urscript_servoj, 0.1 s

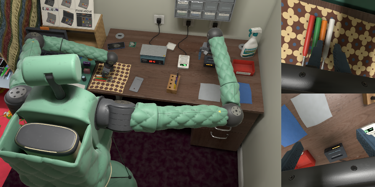R joints 45 71 -37 95 77 -100 28, 724 -649 430, 0 0 -100, 21 98 0, 110. L joints 81 26 -111 101 72 -92 -9, 693 88 193, 0 42 -91, 100 0 0, 23. Torso joints 698. Base. Camera -483 -491 1673, 57 15 -81, 19 -98 -5
servoj([0.7928, 1.2440, -0.6507, 1.6549, 1.3507, -1.7457, 0.4934]) # right
rq_move(0) # right
servoj([1.4180, 0.4491, -1.9428, 1.7609, 1.2493, -1.5982, -0.1629]) # left
rq_move(202) # left
set_torso([0.698])
set_base([0.000, 0.000, 0.0000])

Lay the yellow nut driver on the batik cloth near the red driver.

servoj([1.4209, 0.4503, -1.9404, 1.7639, 1.2519, -1.6014, -0.1630]) # left
